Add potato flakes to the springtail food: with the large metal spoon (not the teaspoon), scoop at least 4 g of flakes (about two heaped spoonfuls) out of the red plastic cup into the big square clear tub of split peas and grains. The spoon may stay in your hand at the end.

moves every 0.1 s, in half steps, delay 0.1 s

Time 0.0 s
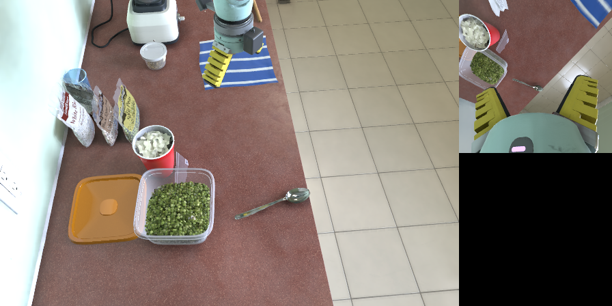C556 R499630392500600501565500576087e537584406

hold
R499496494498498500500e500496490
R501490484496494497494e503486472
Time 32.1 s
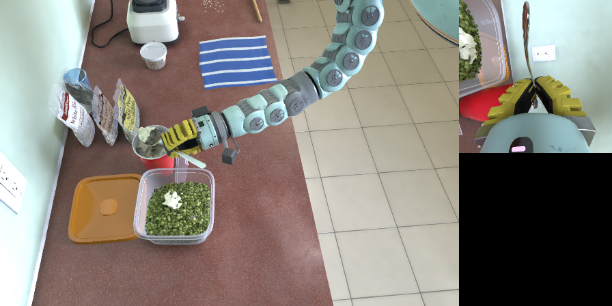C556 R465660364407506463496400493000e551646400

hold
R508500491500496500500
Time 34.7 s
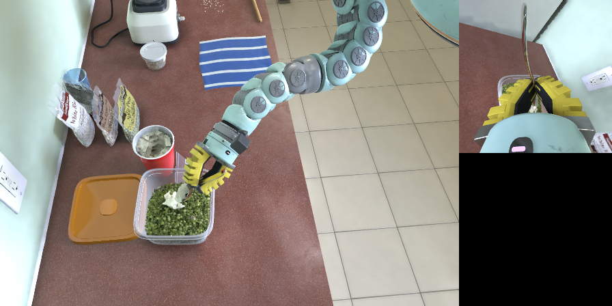C556 R481655339444542428427434518000e548636393

R478492508488500465500
R477494506488500465500
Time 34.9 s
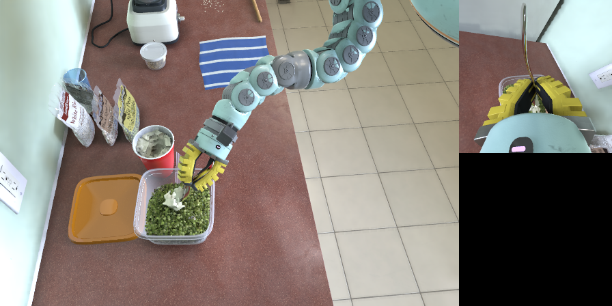C556 R478654340451546426419445520000e543634393

R477496506488498465500
R476498508488498465500
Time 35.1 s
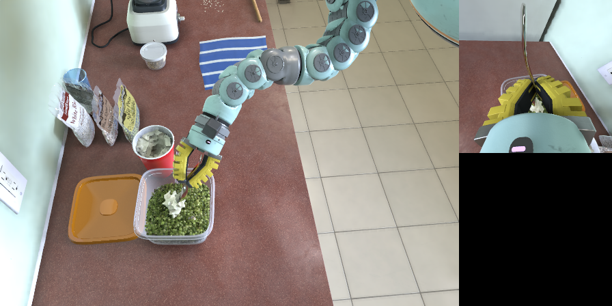C556 R476654341457549424413457523000e538632393

R478498508490500466500
R480498509491500470500
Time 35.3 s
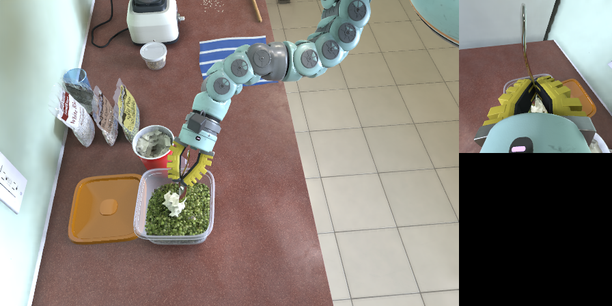C556 R473654341463550422408470524000e532630395

R486500508492500478500
R499494506495500493500
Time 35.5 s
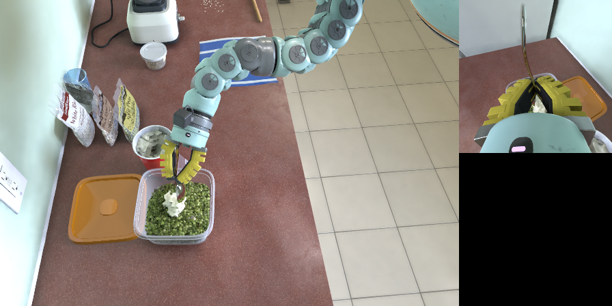C556 R471654342469552420405482525000e527629397

R514488502503500507500
R526486500509502520500
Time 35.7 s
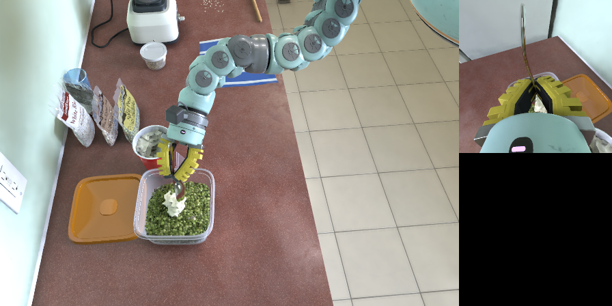C556 R471653343471551419404486525000e526629397

R535486498511504528500
R539488497513504533500
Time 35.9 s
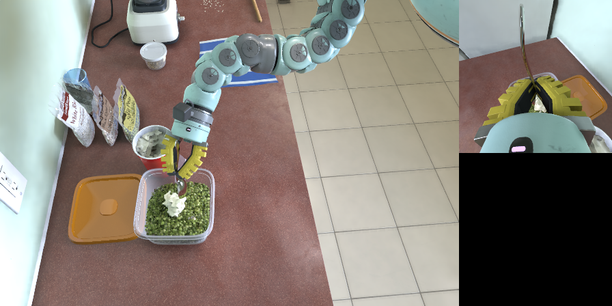C556 R473651343467551421406479525000e530629395

R537488498512504535500
R537490498514502535500
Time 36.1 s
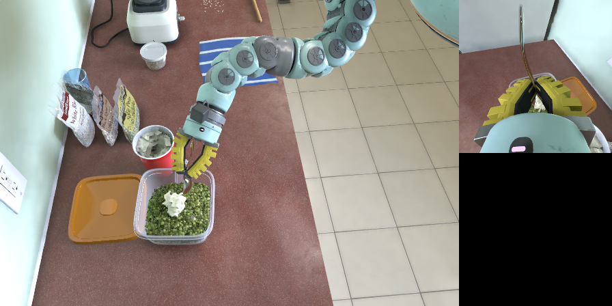C556 R477650343460550423409467525000e538629393

R537490498514502537500e570504494
R537492498514504537500e569506498
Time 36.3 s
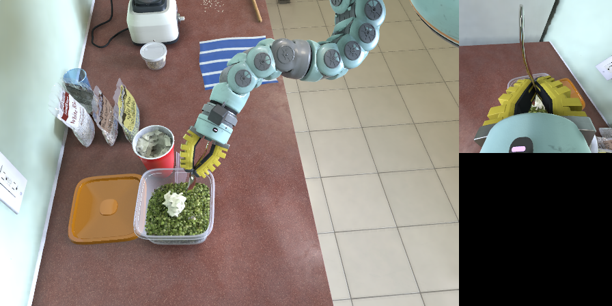C556 R481648343454549426414455524000e545630392

R536494500514504535500
R535494498514504535500
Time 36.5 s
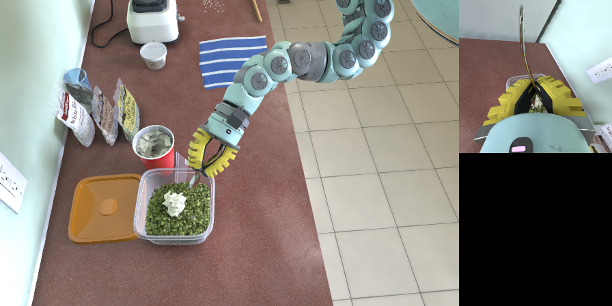C556 R485647343447546429421443522000e553631392

R533496498514502535500
R531498499515502533500
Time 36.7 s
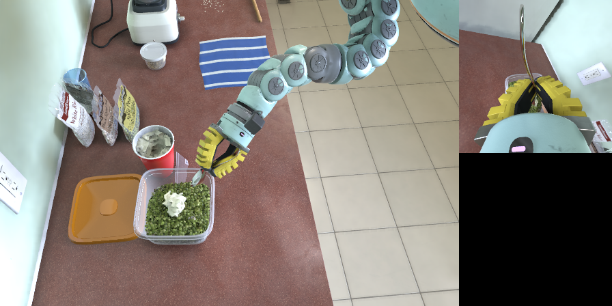C556 R489646342440542432429432520000e559632393

R526498500513504531500
R518498499508502524500
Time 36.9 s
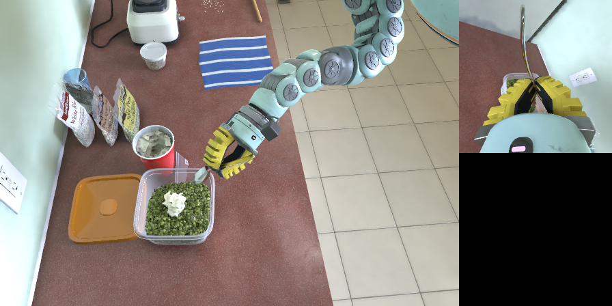C556 R492646342435538434438423516000e564633394

R512500500505500517500
R506500501
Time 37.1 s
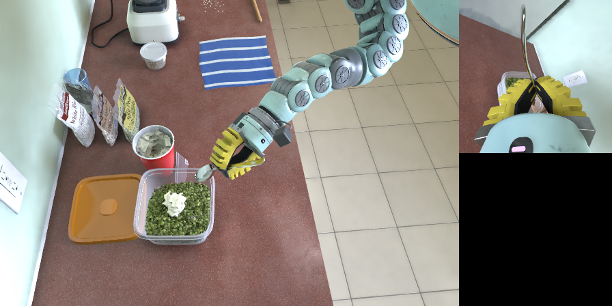C556 R495646342431534436446417514000e567634395

R504500499502500502500
R500500500
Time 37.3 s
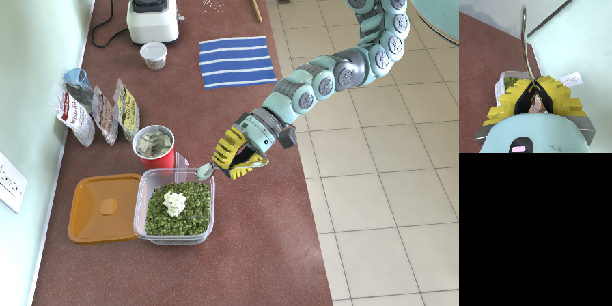C556 R496646342430533437449415513000e568634396

hold
hold
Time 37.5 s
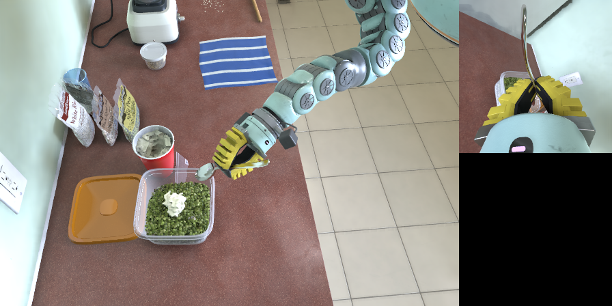C556 R496646342430533437449415513000e569634396

hold
hold
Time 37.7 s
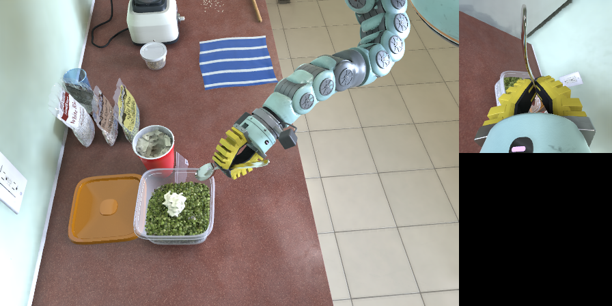C556 R496646342430533437449415513000e569634396

hold
hold
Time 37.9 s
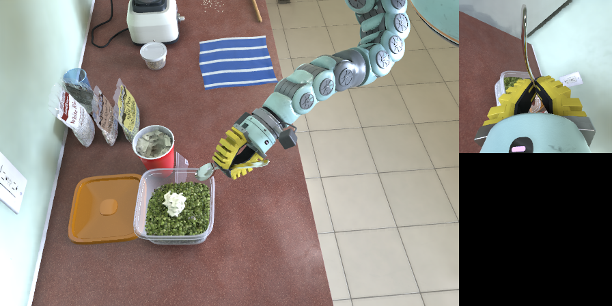C556 R496646342430533437449415513000e569634396

hold
hold
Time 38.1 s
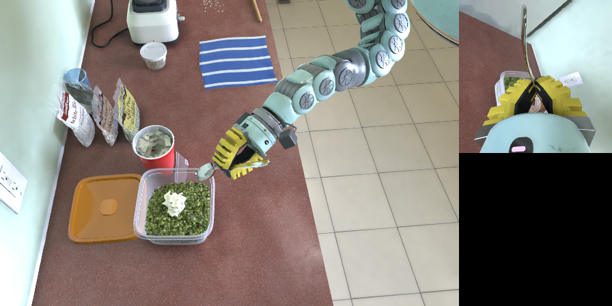C556 R496646342430533437449415513000e569634396

done
